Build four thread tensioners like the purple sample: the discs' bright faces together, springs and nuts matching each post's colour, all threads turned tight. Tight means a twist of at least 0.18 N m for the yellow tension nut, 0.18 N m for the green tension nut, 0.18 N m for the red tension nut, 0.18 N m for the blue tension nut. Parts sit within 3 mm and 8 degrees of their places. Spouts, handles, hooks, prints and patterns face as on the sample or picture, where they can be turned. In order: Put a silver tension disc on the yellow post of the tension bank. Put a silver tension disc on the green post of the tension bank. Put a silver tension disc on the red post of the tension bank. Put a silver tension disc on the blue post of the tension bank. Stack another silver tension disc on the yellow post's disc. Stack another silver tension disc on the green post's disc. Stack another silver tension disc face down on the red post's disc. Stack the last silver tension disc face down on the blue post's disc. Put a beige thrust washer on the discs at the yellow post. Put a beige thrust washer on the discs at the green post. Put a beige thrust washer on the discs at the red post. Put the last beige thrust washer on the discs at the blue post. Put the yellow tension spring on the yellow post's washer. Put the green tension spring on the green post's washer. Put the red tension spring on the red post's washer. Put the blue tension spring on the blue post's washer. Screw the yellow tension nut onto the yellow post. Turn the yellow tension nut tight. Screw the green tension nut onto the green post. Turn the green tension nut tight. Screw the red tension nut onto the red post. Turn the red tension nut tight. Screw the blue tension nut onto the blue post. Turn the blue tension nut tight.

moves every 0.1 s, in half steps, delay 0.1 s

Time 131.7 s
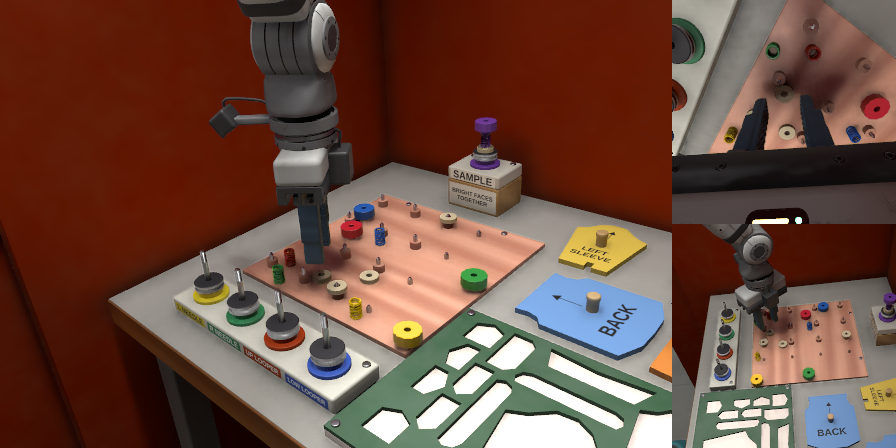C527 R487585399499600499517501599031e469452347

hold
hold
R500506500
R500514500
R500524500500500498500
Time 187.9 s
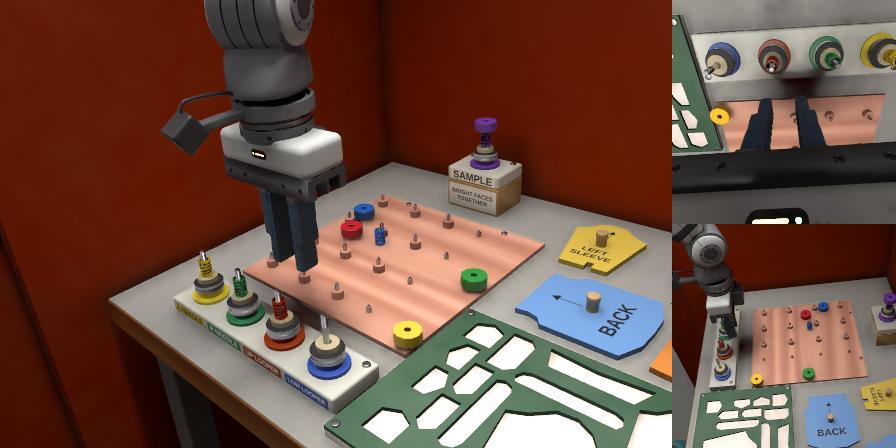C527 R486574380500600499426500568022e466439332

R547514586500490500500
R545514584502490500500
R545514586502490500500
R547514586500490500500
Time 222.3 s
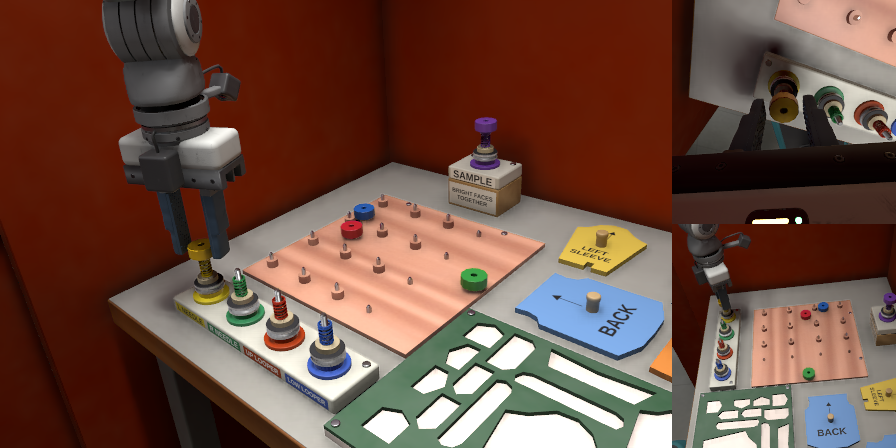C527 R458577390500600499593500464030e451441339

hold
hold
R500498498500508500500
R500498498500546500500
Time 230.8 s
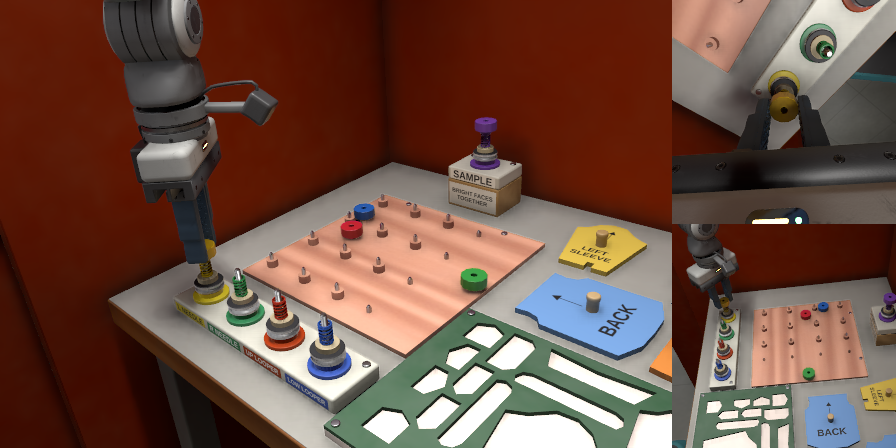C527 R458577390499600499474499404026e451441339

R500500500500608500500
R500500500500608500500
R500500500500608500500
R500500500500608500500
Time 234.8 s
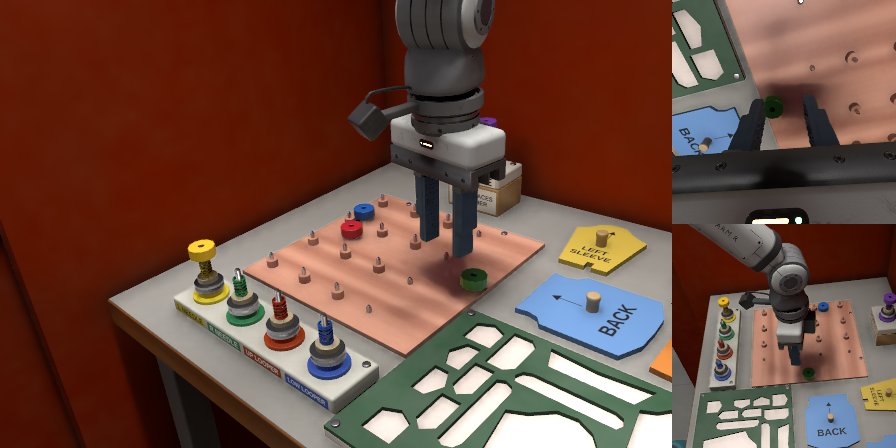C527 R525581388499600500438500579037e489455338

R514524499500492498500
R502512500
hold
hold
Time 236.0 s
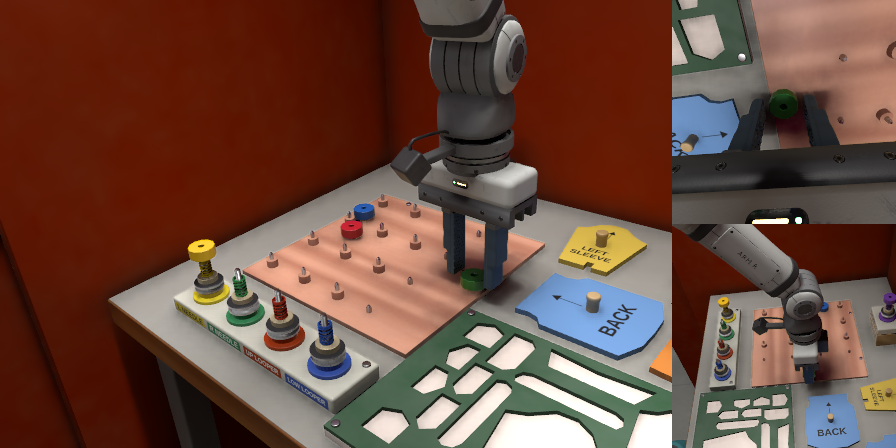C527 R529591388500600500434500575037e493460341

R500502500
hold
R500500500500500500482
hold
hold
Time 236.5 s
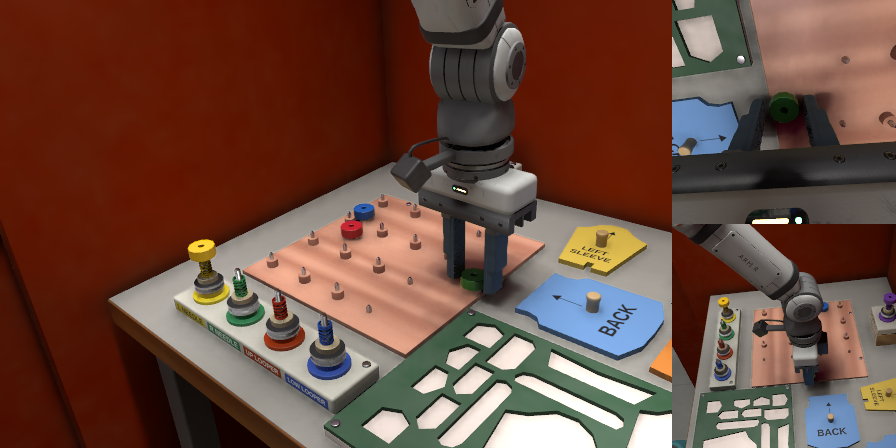C527 R529591389500600500434500575037e493461342

hold
hold
hold
R500496500
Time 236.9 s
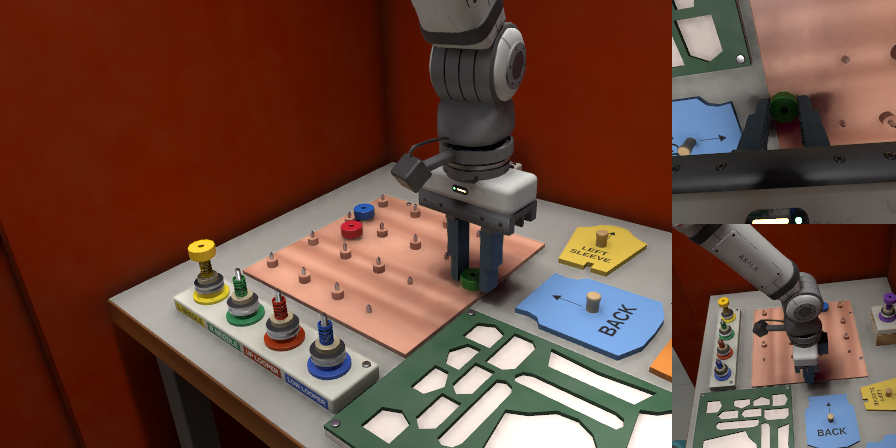C527 R529591389500600500434500575026e493461342

R500488500500500500490
R498478498
R495458497500494500500
R487440497500488500500
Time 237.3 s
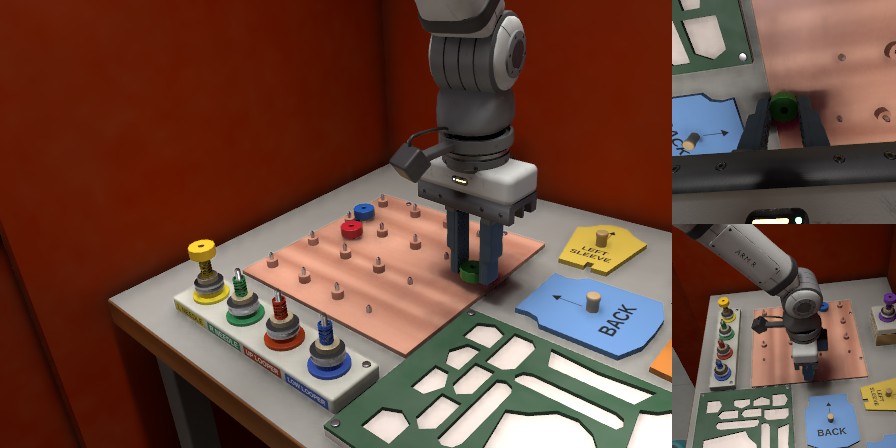C527 R529586388500600500432500574026e491457340

R464436494498478500500
R436444489498468500500
R420458489500464500500
R411474487500464502500
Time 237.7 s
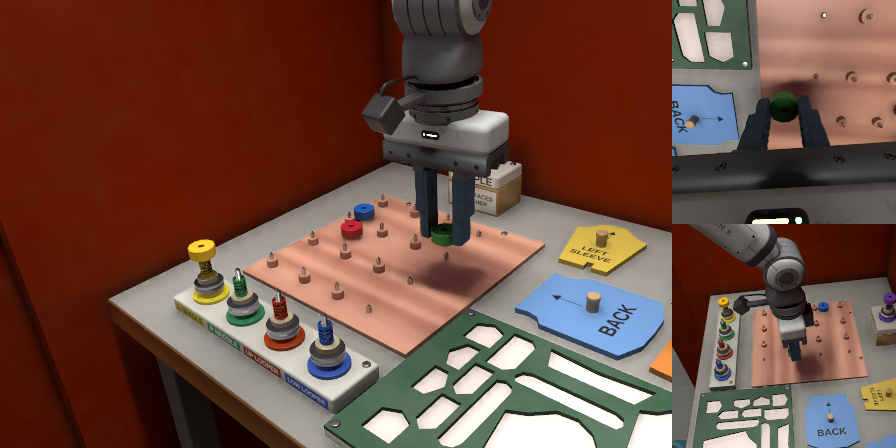C527 R516574387500600500418500557026e481447334

R407486485498464502500
R405490486498464500500
R404492484500464500500
R404492484500464500500
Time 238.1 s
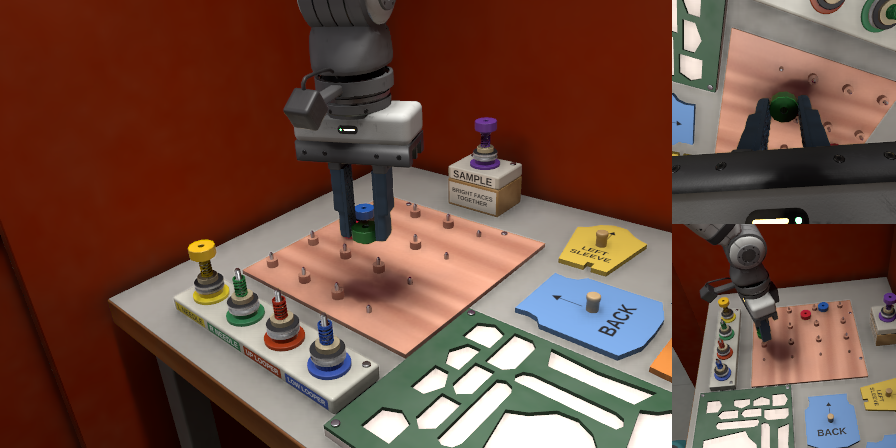C527 R496572383500600500406500533026e470440332

R407492485500464502500
R407492485500466502500
R413496486500468500500
R426502487500472500500
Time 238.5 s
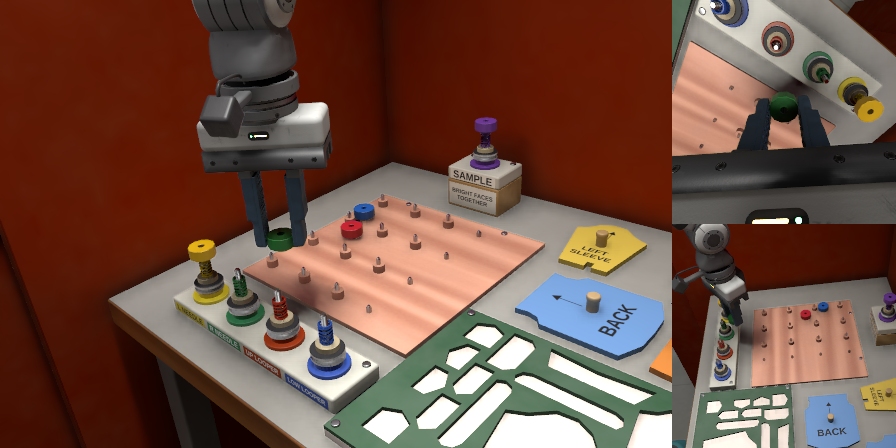C527 R476570380500600500400500507026e459435329

R451510492498480502500
R476514495498488502500
R492510500
hold
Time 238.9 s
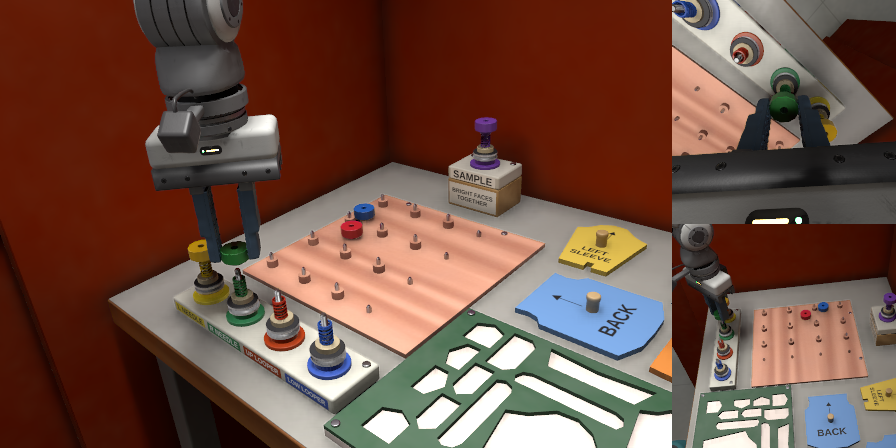C527 R469573379499600499400499497026e457436330

hold
hold
R500502500
R500506500
R500510500
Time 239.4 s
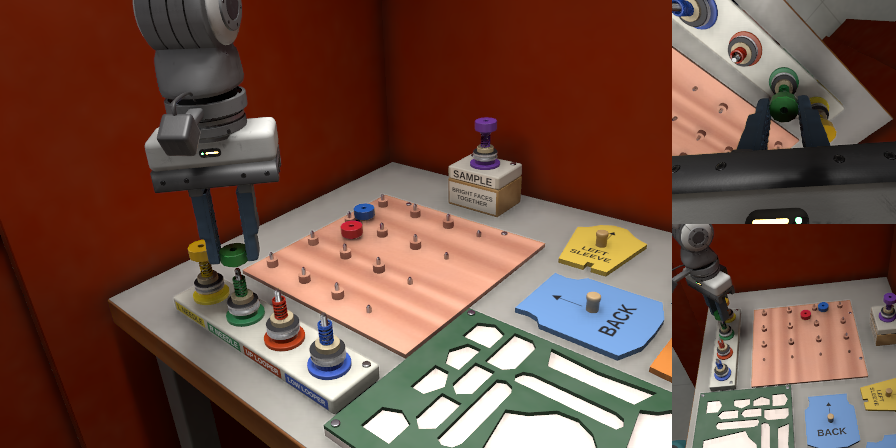C527 R468573379499600499400499497026e457436331

R500510500
R500510500
R500510500
R500508500
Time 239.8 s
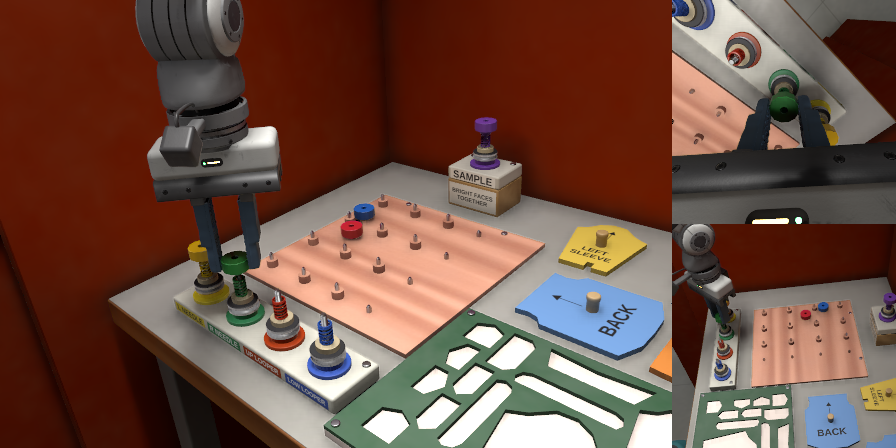C527 R468576379499600499400499497026e457437333

hold
R500500500
hold
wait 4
R500500500500544500500
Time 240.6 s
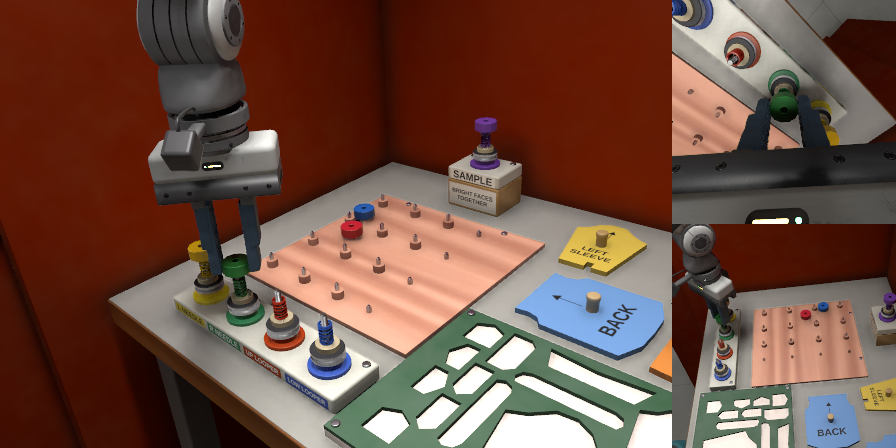C527 R468576379499600499400499497026e457437333

R500500500500588500500
R500500500500604500500
R500500500500606500500
R500500500500606500500
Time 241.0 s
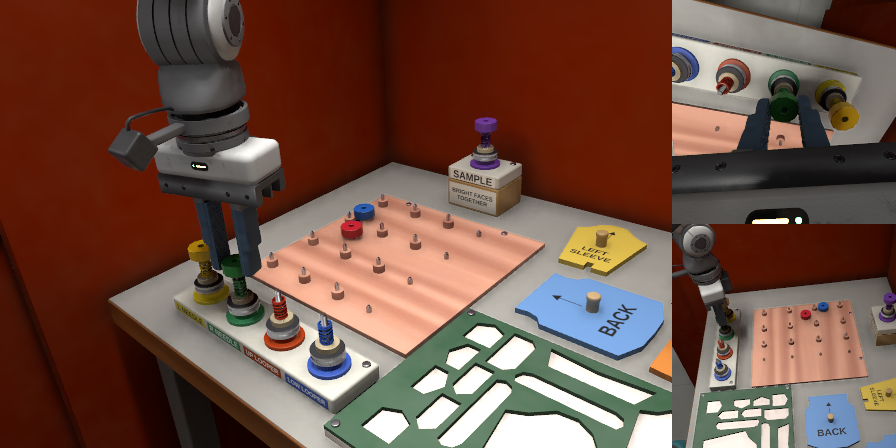C527 R469576379499600500423500564026e457437333

R500500500500604500500
R500500500500604500500
R500500500500606500500
R500500500500606500500
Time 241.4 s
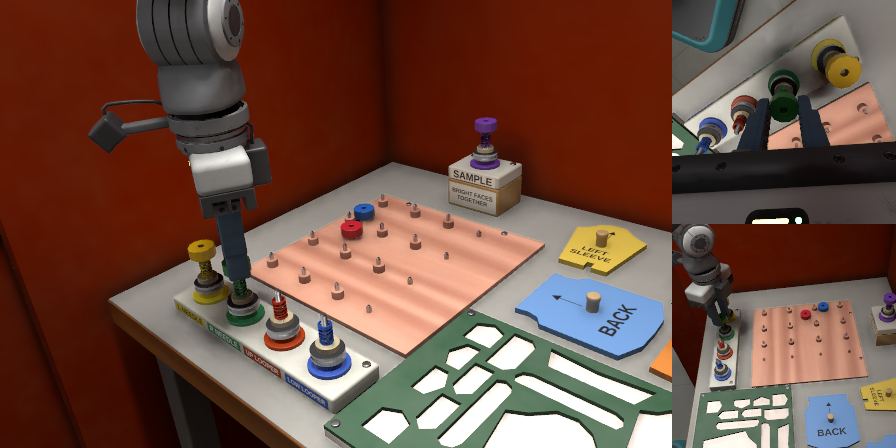C527 R469576379500600500492500600026e457437333

R500500500500606500500
R500500498500606502500
R500500498500606502500
R500500498500606500500
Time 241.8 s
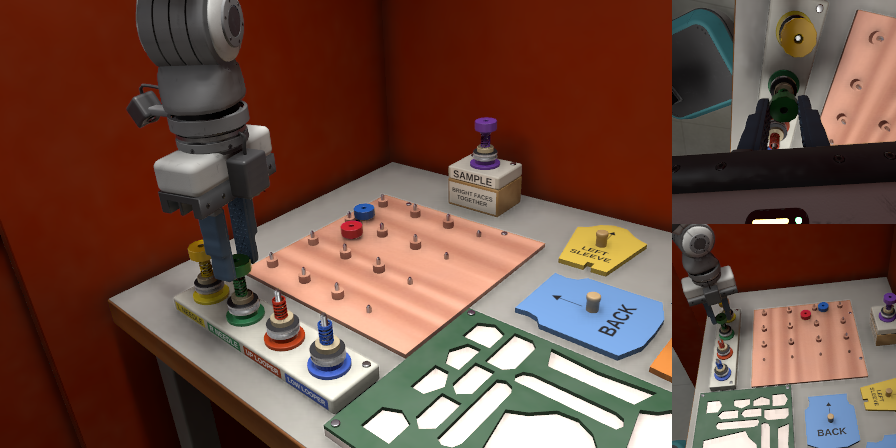C527 R469576379499600500566500575026e457437333

R500500500500604500500
R500500500500604502500
R500500498500598500510
R500500500500562500500
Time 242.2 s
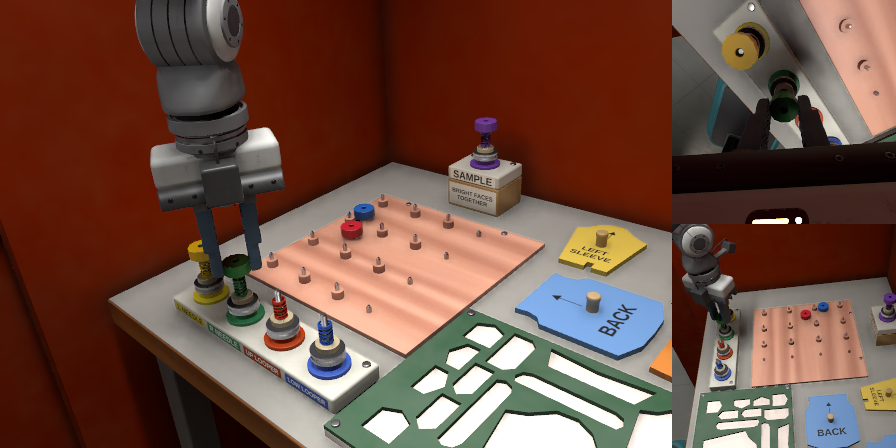C527 R469576379500600500600500508028e457437333

R500500500500522502500
hold
R500500500500500500500
hold
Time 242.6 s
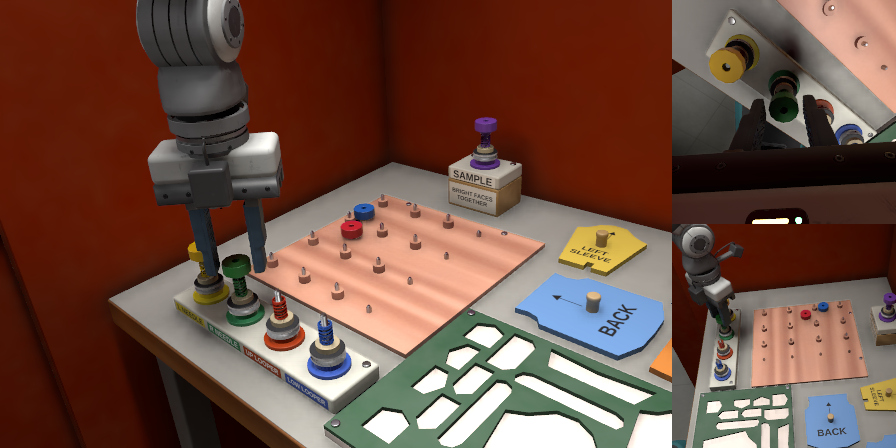C527 R469576379499600500600501498036e457437333

hold
R500500500500454500500
R500500498500408500500
R500500498500392500500
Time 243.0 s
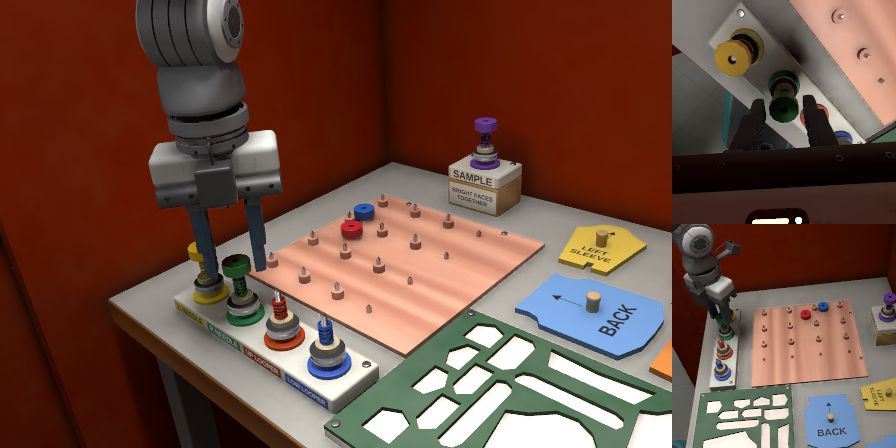C527 R468576379499600500595501531036e457437333

R500500500500390500500
R500500500500390500500
R500500500500390500500
R500498500500390500500
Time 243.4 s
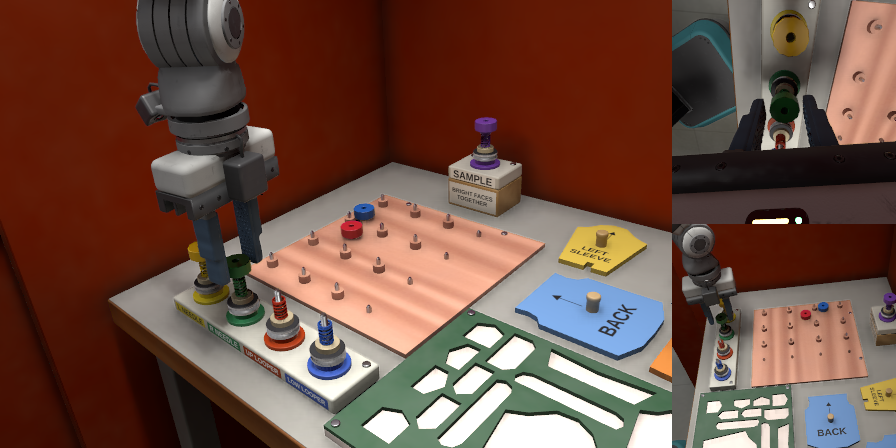C527 R468576379499600500541501591036e457437333

R500498500500390500500
R500500500500392500500
R500500500500392500500
R500500500500390500500
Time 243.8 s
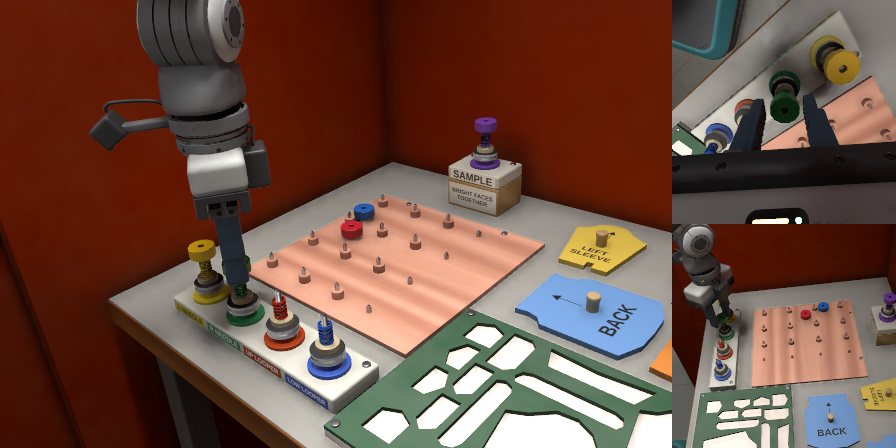C527 R468576379499600499461500592036e457437333

R500500500502390500500
R500500500502390500500
R500500500500390500500
R500500500500390498500
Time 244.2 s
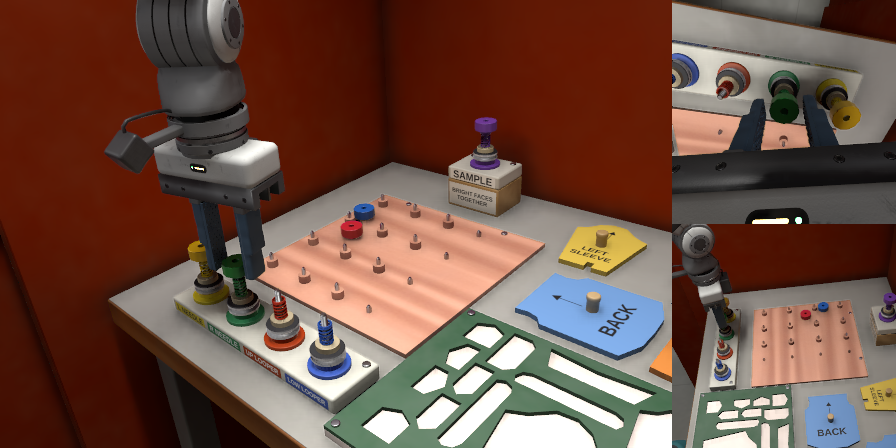C527 R468576379499600500405499532036e457437333

R500500500500390498500
R500498500500390500500
R500498500500392500500
R500500500500392500500
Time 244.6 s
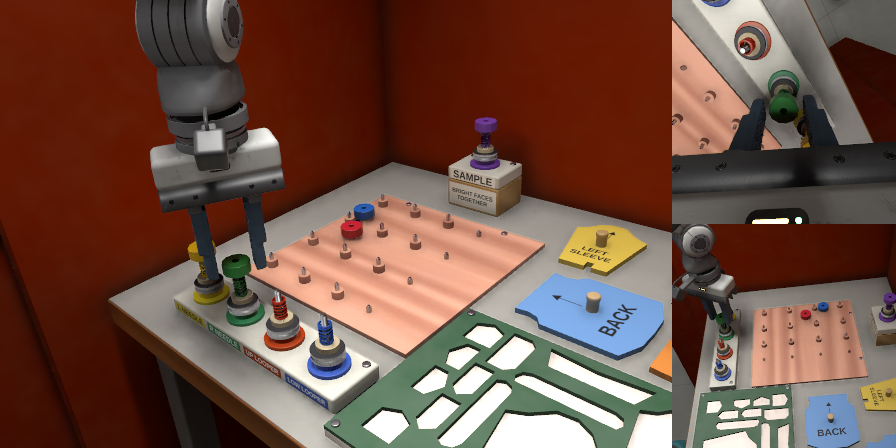C527 R469576379500600500412499452036e457437333

R500500500500390500500
R500500500500390500500
R500500500500390500500
R500500500500390500500
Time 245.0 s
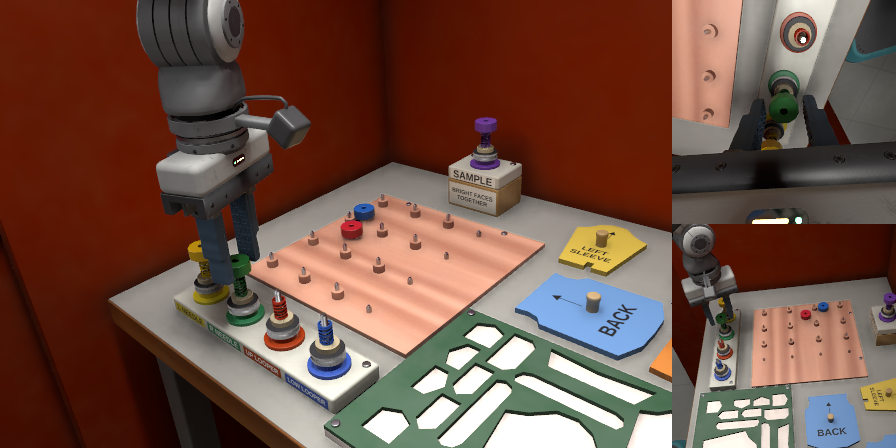C527 R468576379499600499476499403036e457438333

R500500500502390500500
R500500500502392500500
R500498498500392500500
R500500500500390500500
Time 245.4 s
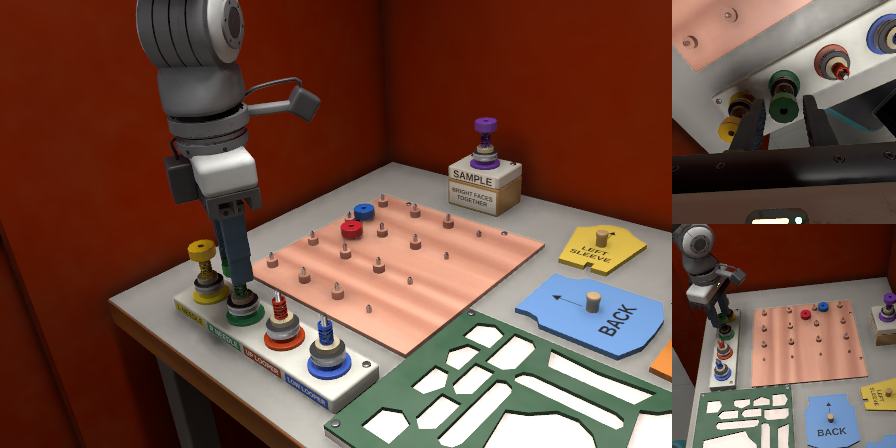C527 R468576379499600500555500417036e457437333

R500500500500398500500
R500500500500436500500
hold
R500500500502496500500
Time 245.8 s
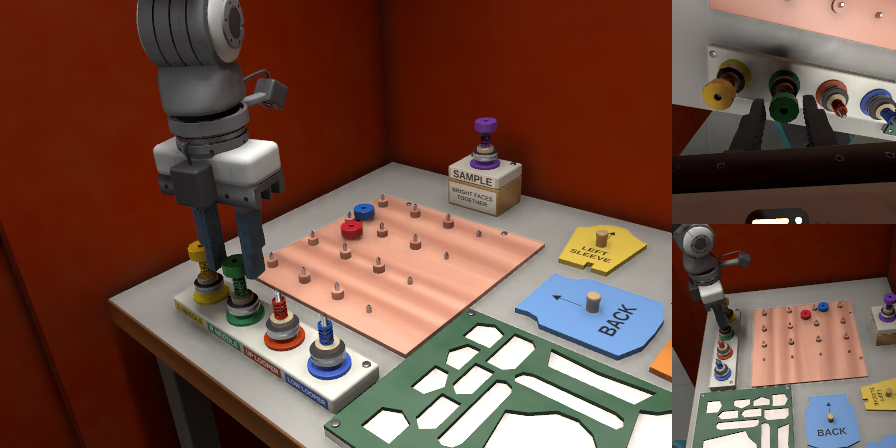C527 R468576379499600499588500453036e457438333

R500500500502500500481
hold
hold
hold
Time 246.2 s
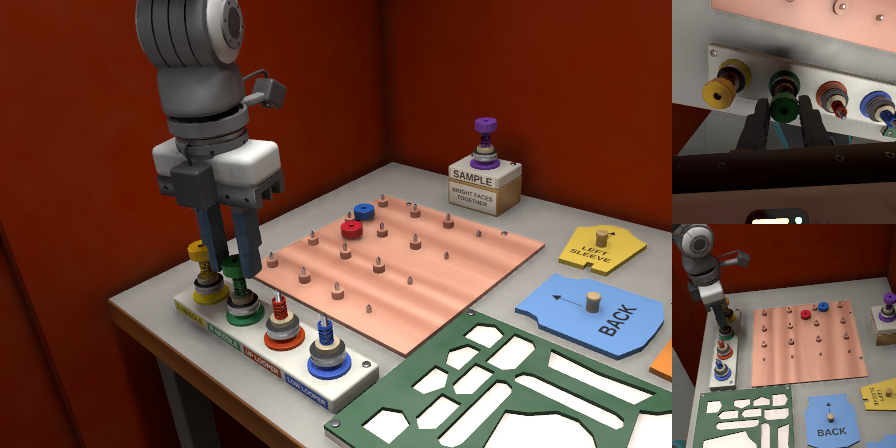C527 R468576379499600500588501453027e457437333

R500498500500508500500
R500498500498546500500
R500500500498588500500
R500500500500606500500
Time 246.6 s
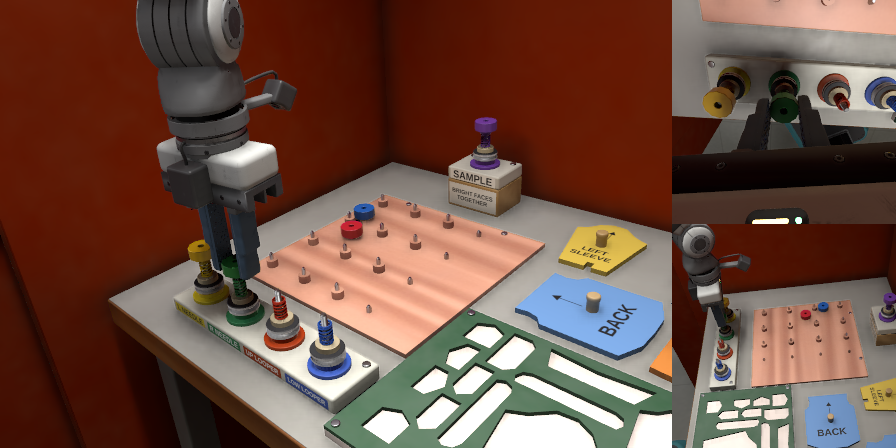C527 R468576379499600500567500426026e457438333

R500500500500608500500
R500500500500610500500
R500500500500610500500
R500500500500610500500
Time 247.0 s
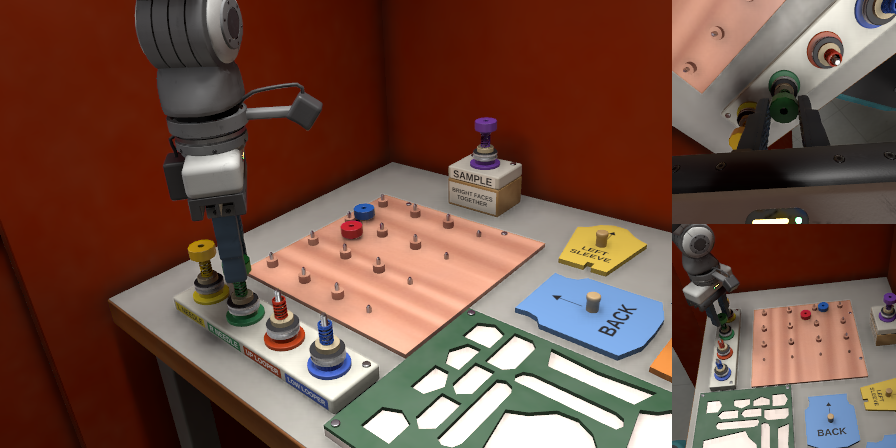C527 R468576379500600500491500400026e457437333

R500500500500610500500
R500500500500610500500
R500500500500610502500
R500500500500610502500
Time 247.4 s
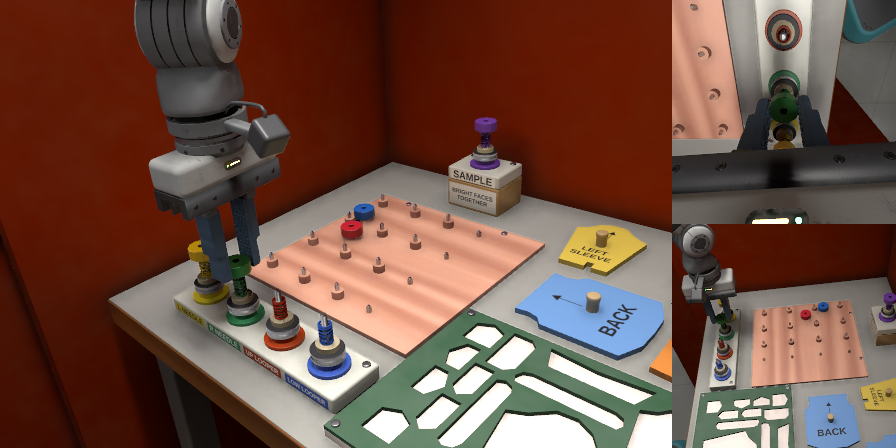C527 R468576379500600500420500439026e457438333

R500500498500610500500
R500500498500610500500
R500500498500610502500
R500500498500608502500
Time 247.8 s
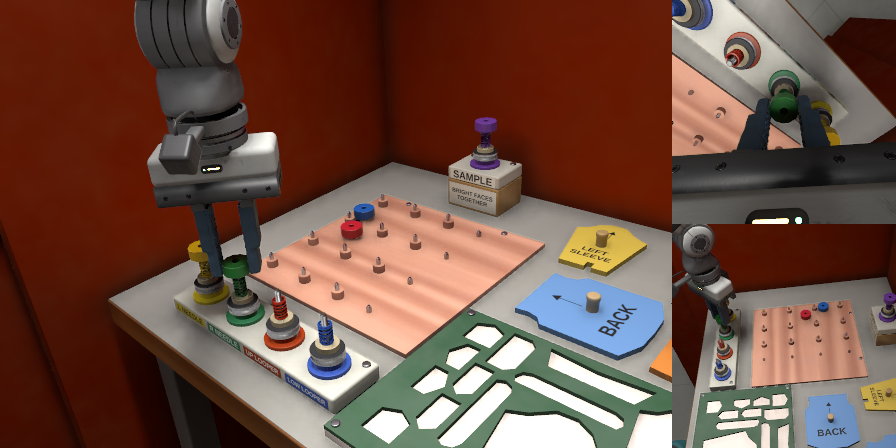C527 R469576379500600500402500518026e457438333

R500500498500608502500
R500500498500610502500
R500500498500610502500
R500500498500610502500
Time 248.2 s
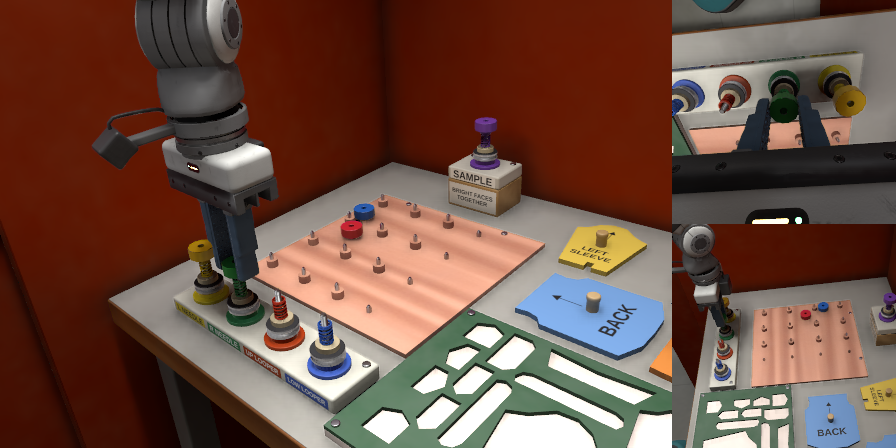C527 R469576379500600499446501584026e457438333

R500500500500610502500
R500500500500610502500
R500500500500610502500
R500500500500610500500
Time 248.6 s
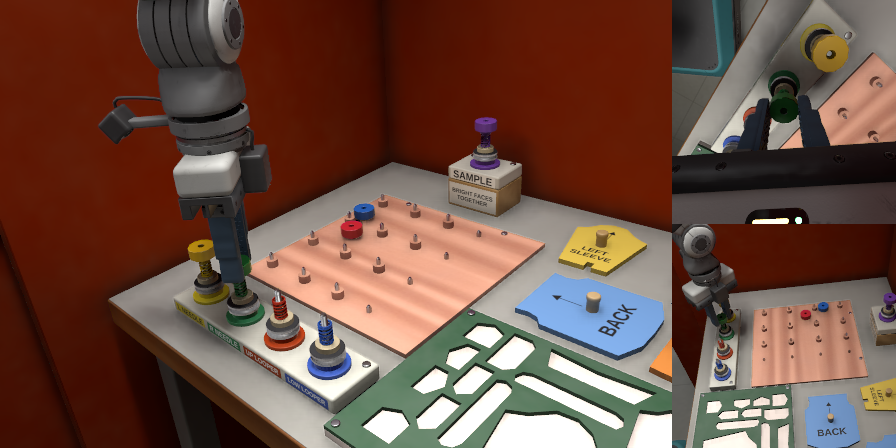C527 R469576379499600499526501596026e457438333

R500500500500610500500
R500500500500610500500
R500500500500610500500
R500500500500610500500
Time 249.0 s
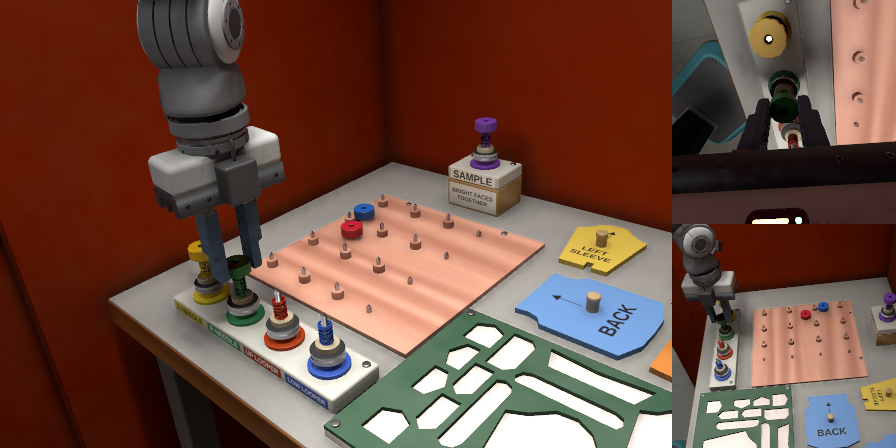C527 R469577379499600500589501545026e457438333

R500500500500602500510
R500500500500562500500
R500500500500522500500
hold
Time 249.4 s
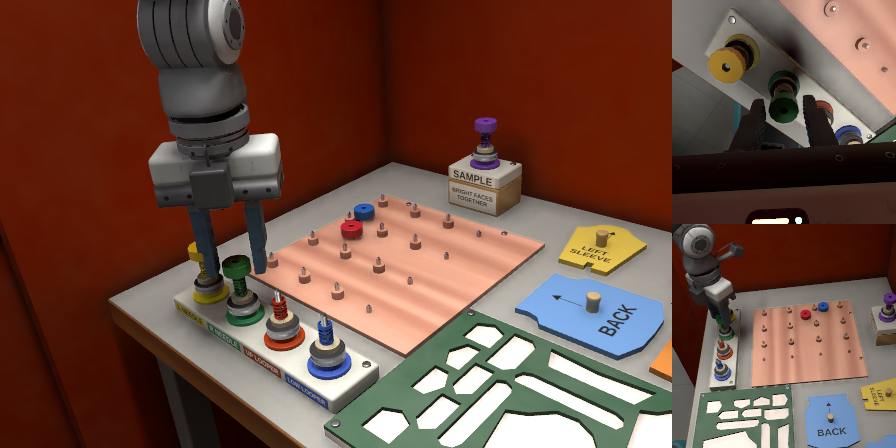C527 R469577379499600500600501498036e457438333

hold
hold
R500498500500454500500
R500498500500408500500
R500500500500392500500
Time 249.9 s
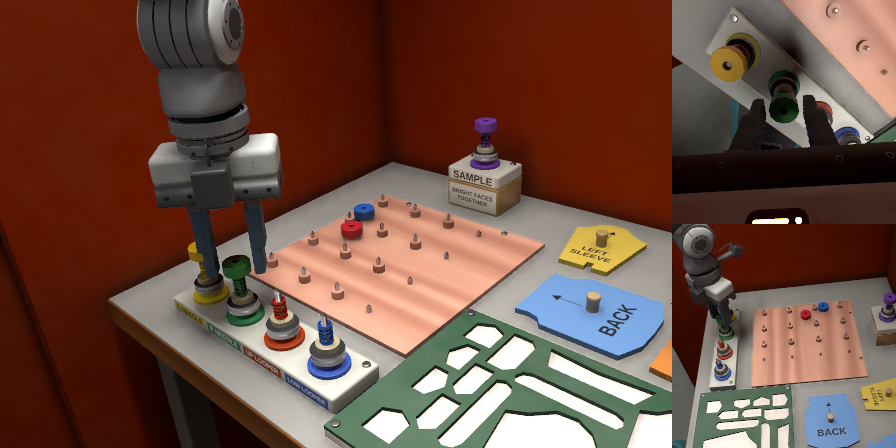C527 R469576379499600500598501521036e457438333

R500500500500390500500
R500500500500390500500
R500500500500390500500
R500500498500390500500
